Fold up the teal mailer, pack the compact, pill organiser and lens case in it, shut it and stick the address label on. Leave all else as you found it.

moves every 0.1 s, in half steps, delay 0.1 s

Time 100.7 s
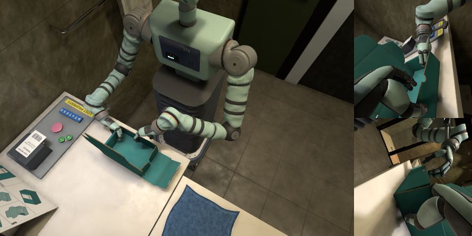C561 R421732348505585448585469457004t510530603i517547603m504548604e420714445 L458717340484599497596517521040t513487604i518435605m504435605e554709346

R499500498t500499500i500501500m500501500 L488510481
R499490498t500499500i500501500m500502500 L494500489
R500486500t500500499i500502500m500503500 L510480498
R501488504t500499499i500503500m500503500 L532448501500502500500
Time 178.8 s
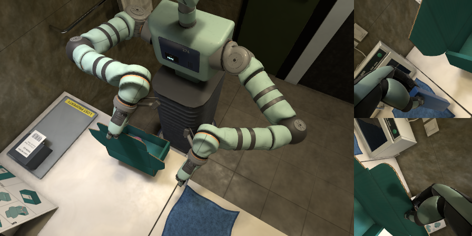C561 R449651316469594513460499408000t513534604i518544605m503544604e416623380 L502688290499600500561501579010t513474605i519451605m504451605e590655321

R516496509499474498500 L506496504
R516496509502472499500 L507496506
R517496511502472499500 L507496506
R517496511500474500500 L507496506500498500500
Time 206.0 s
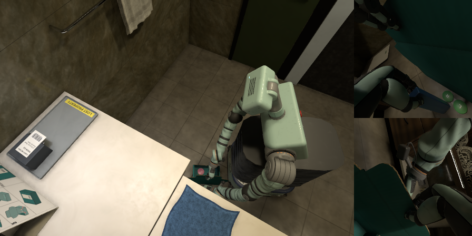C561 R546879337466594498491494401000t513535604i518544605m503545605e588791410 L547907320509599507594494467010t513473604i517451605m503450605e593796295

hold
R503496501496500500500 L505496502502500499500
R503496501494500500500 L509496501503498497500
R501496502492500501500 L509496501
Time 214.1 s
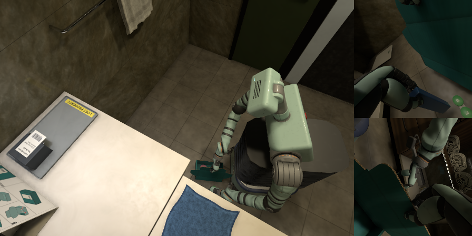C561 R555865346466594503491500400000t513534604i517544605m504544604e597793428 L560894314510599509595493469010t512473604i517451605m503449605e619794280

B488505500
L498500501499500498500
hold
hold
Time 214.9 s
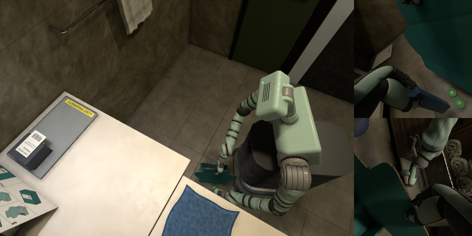C561 R560866343466594503491500400000t513534604i517544605m504544604e603793425 L564894311511599510595493469010t512473604i517451605m503449605e625794277

hold
R501506502500504500500 L501506502500504500500t504482494m501506498
R501516504500508500500 L500516504500508500500
R501518504500508500500 L498518505500508500500
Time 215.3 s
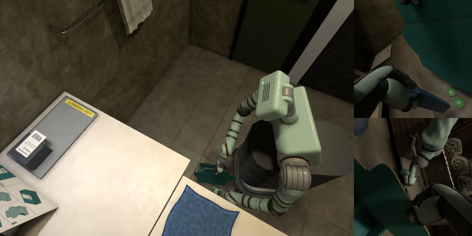C561 R560867344466594503489500401000t513534604i517544605m504544604e604793424 L564896311511599509594493467010t513473605i517451605m503450605e624794277

R501516502501508502500 L500518504500508500500
R501516504501508502500t503526487m501493497 L500518504500508500500
R503518503500508500500 L499518503500508500500
R501514497 L499516503500506500500
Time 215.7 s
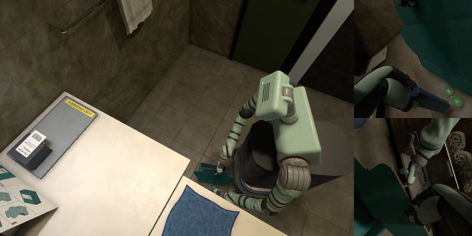C561 R560872344466594506483500401000t513534604i517544605m504544604e608795421 L564901312511599509592493461010t514473605i517451605m504450605e615795277

R501510491500502500500t503526486m499495497 L499514503500506500500
R499506487 L500512504
R499506487498500501500 L499510503
R499506485m500493496 L501510502
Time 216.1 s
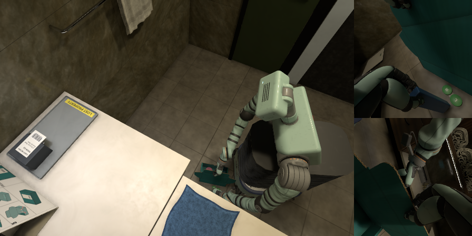C561 R560875342467594506481499402000t513534604i518544605m504544604e608795417 L564905313512599509590493458010t514473605i517451605m504450605e608795280

R499506485498500501500 L501510502
R501506485496500501500 Lt501482493
R502506489496500501500
R500506489496500501500
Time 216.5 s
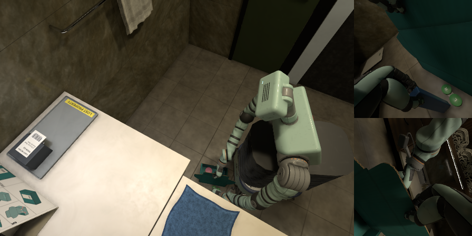C561 R559877339466594504481497402000t513534604i517544605m503544604e607795413 L563907313512599509590493458010t513473605i517451605m504450605e603795284

R499506487496500501500
Rm501491496
R501498497
hold
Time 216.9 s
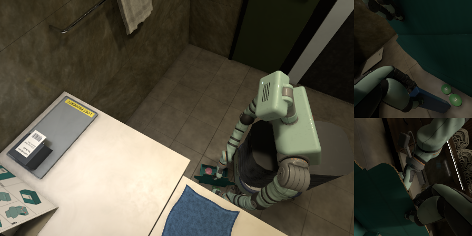C561 R559879337465594502481495402000t513534604i517544605m503544605e607794409 L563907313512599509590493458010t513473604i517451605m504450605e603795284

hold
L505496507498500501500
L509496512496498501500
L509496514495498504500
L510496515
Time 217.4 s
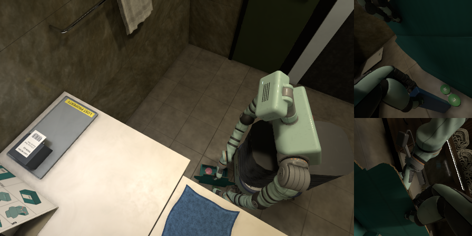C561 R559879337465594502481495402000t513534604i517544605m504544605e607794409 L564907314511599507591493458010t513473604i517451605m504450605e605795285

L508494514496500501500
L507496512494498502500
L505496513
L504496511496500501500
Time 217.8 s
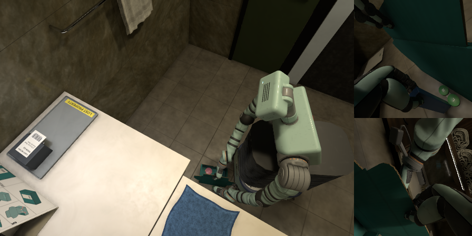C561 R559879337465594502481495402000t513534604i517544605m504544605e607794409 L566907317509599504591493459010t513473604i517451605m504450605e611796288

L499496509
L494496507
L493496509
L495496510
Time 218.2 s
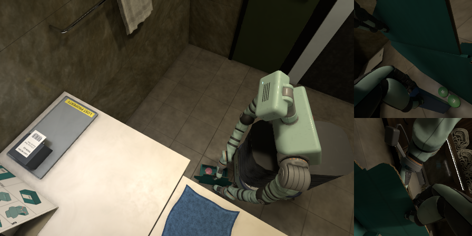C561 R559879337465594502481495402000t513534604i517544605m504544605e607794409 L566907319509600503591493460010t513473604i517451605m504450605e611797291

L497494508
L497494508
L498496505
hold
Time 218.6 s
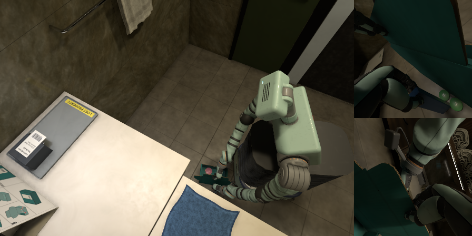C561 R559879337465594502481495402000t513534604i517544605m504544605e607794409 L564907321509600503591493460010t513473604i517451605m504450605e611797293

hold
L501496502502498499500t501481493i500513495m500506497
L501496502504496499500t502479492i500514494
L500494500504494499500m500507497
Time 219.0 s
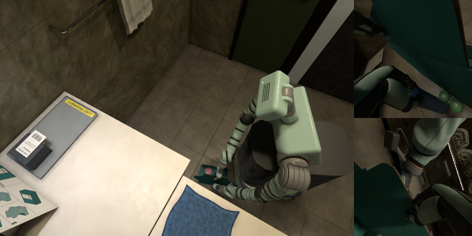C561 R559879337465594502481495402000t513534604i517544605m504544605e607794409 L564907321509600503591493460010t513473604i518451605m504450605e610797293

L500494500504496499500
hold
hold
hold
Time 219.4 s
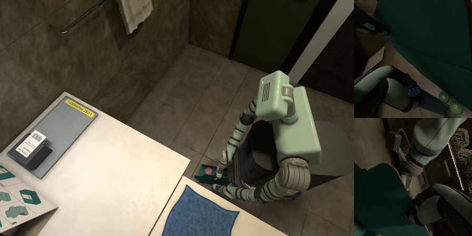C561 R559879337465594502481495402000t513534604i517544605m504544605e607794409 L564907321510599506592493462010t513473604i519451605m503450605e609797292

R501496502494500500500 L501496502504498499500
R501496502488500502500 L501496502506498498500
R501496502486500503500 L503496501506500498500
R503496501486500503500
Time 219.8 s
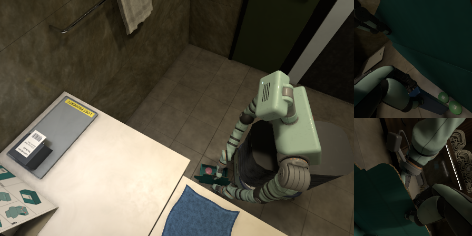C561 R559879337465594498481491402000t513534604i517544605m504545605e607794410 L564907322511599508593493463010t513473604i519451605m503450605e608797291

R503496501486500503500 L500494500504500499500
R501496504486500503500 L501494502506500498500
R501496504486500503500 L501496502506500498500
R501498502486500503500 L500496500506500498500
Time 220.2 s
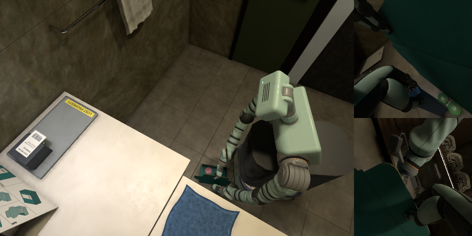C561 R559879337463592488481480404000t512535604i517543605m504545605e607794412 L564907322512599512592493463010t513473604i519451605m503450605e605796290

R501498502485500501500 L501494502506500498500
R503496501485500501500 L503494501506500498500
R503496501486500503500t504525487m501489493 L503496501506498498500
R501496502488500502500 L501496502506498498500
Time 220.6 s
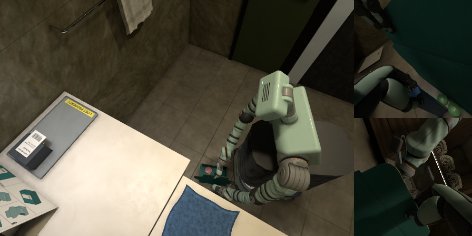C561 R559879337461590478482470406000t512535604i518543605m503546606e606794412 L564907322514598516592493462010t513473604i519451605m503450605e602795290

R500494500492500501500m500490494 L500494500
Rm498492496
Lt504479492
Rt506524488m498490495
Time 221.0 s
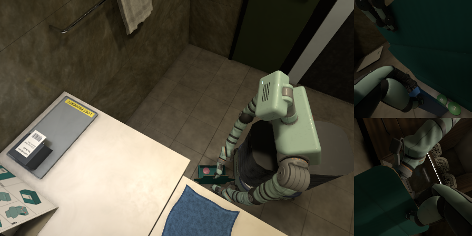C561 R559879337460588473482464409000t511535603i518543605m506547606e606794412 L564907322515597518593493463010t513473604i519451605m503450605e601795290

Rm499488494
hold
Rt507524488i499483491m500487493
L501492502
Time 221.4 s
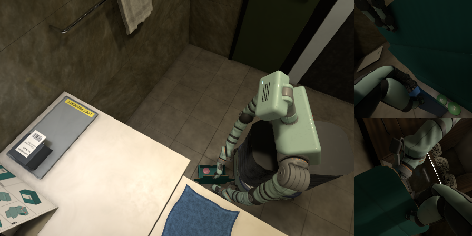C561 R559879337460588473482464409000t511535604i518543605m505547606e606794412 L564907322515597518593493463010t513473604i519451605m503450605e601795290

hold
Ri500484492m501486492
hold
hold
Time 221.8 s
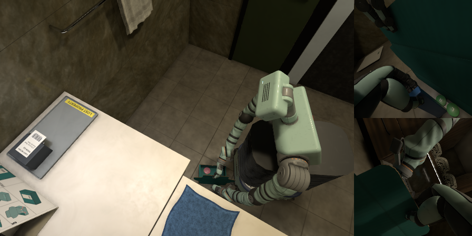C561 R559879337460588473482464408000t511535604i516543605m504546606e606794412 L564907322515597518593493463010t513473604i519451605m503450605e601795289

Rt508525487m498490494
R501496502500502500500
R501498502500504500500
R502498499501504502500i501484492m501486492 L503496503
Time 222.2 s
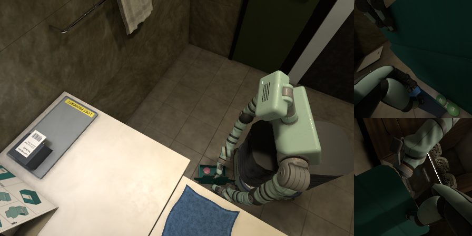C561 R559879337460588473482464409000t511535604i516543605m503547605e606794412 L564907322515597518593493463010t513473604i519451605m503450605e601795289

R502496499501504502500
R501496502500506500500 L501494502
Rm498489494 L501494502
R502496499498504501500
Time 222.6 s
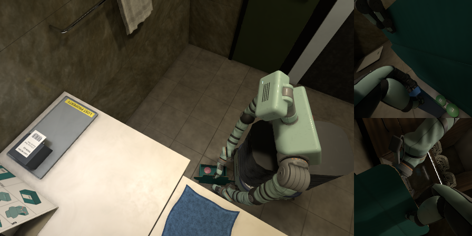C561 R559879337459588475479464409000t512535604i516543605m507546605e608795411 L564907323515597518593493463010t513473604i519451605m503450605e601795290

L501494502
Rm502486491
hold
hold
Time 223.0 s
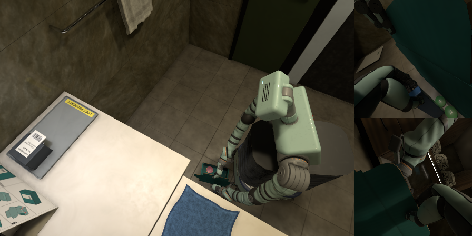C561 R559879337459588476477464410000t511535604i516544605m502546605e609795410 L564907323515597518593493463010t513473604i519451605m503450605e601795290

Rm501487492
hold
R500494500m500489493 L503492501
R500492500m498490494 L503490501
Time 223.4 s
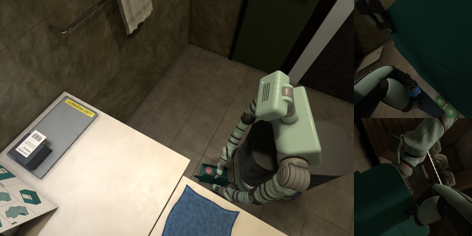C561 R559879337459588475477464410000t512535604i516544605m507546605e609795410 L564907323515597518593493463010t513473604i519451605m503450605e601795290

R500490500 L501490502
R503490501 L501490502
R503490501 L503488501
R500488500 L503488501
